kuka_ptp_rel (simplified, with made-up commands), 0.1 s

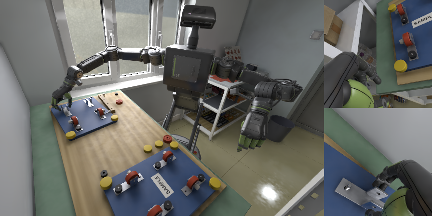R joints 61 84 -76 76 76 -39 24, 471 -626 58, 2 -1 -100, 91 -41 2, 39, tips 15 19 124, 23 73 126, 7 73 125, -10 42 58, -22 40 52. L joints 62 75 -53 114 70 -69 28, 477 332 176, 0 0 -100, -99 17 0, 14, tips 15 -26 124, 15 -67 125, 6 -43 74, -9 -40 66, -21 -39 59. Torso joints 341. Base. Camera 972 176 565, -81 -28 -52, -37 93 8

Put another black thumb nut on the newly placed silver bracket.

R: PTP_REL {A1 0.49, A2 0.31, A3 0.47, A4 0.57, A5 -0.15, A6 -1.01, A7 0.06}
R: GRIP(40.6)
R: SET_ring({ring_x 0.0, ring_y -2.4, ring_z 1.5})
L: GRIP(14.2)
